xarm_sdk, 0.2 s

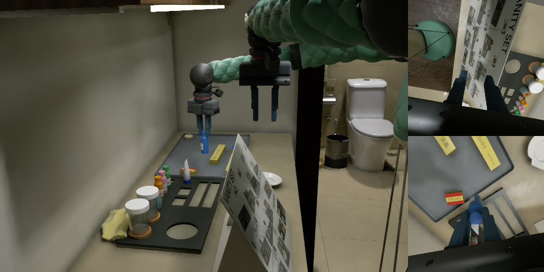R 690 -462 186, 0 0 -100, -82 57 0, 20. L 568 55 381, -1 0 -100, 97 -24 -1, 30. Base. Camera 740 921 620, -3 -95 -31, -100 5 -4
right.set_servo_cartesian([690.4, -462.0, 186.5, 179.8, 0.0, -125.1])
right.set_gripper_position(157)
left.set_servo_cartesian([568.4, 54.6, 381.2, -179.6, -0.2, 75.9])
left.set_gripper_position(231)
base.move(0.0, 0.0, 0.0)

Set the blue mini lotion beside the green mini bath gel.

right.set_servo_cartesian([697.5, -460.0, 196.4, 179.7, 0.0, -134.1])
right.set_gripper_position(97)
left.set_servo_cartesian([568.4, 54.6, 381.4, -179.7, -0.2, 75.9])
